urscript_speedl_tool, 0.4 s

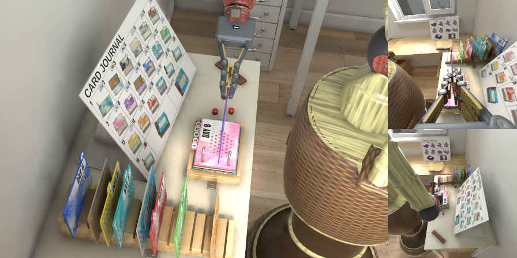R 121 893 864, -11 50 -86, -99 2 14, 2. Camera 1876, 3 77 64, 100 -5 0

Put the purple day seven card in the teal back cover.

speedl(in_tool([-0.127, 0.020, -0.033, -0.01, 0.01, -0.01]), a=5)
rq_move(255)
